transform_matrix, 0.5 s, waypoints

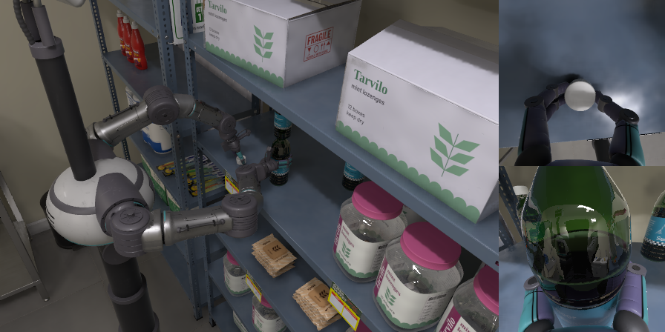R 546 -31 93, 96 28 -7, 28 -96 0, 46, tips 0 -31 100, 8 25 96, -8 26 96. L 478 111 14, 34 -6 -94, -16 -99 0, 23, tips 0 16 95, 8 -18 96, -8 -18 96. Camera -101 -824 837, 43 66 -61, 84 -54 1
right matrix: 0.071 0.278 0.958 0.546 0.021 -0.961 0.277 -0.031 0.997 0.000 -0.074 0.093; gripper: 0.046; thumb: 0.000 -0.031 0.100; index: 0.008 0.025 0.096; middle: -0.008 0.026 0.096
left matrix: 0.926 -0.164 0.341 0.478 -0.154 -0.986 -0.055 0.111 0.345 -0.001 -0.939 0.014; gripper: 0.023; thumb: 0.000 0.016 0.095; index: 0.008 -0.018 0.096; middle: -0.008 -0.018 0.096

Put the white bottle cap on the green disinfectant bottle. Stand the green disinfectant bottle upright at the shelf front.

right matrix: 0.072 0.278 0.958 0.546 0.021 -0.961 0.277 -0.031 0.997 0.000 -0.075 0.095; gripper: 0.020; thumb: 0.000 0.000 0.089; index: 0.008 -0.009 0.082; middle: -0.008 -0.009 0.081
left matrix: 0.926 -0.164 0.341 0.478 -0.154 -0.986 -0.055 0.111 0.345 -0.001 -0.938 0.016; gripper: 0.008; thumb: 0.000 -0.016 0.072; index: 0.008 0.011 0.082; middle: -0.008 0.010 0.082
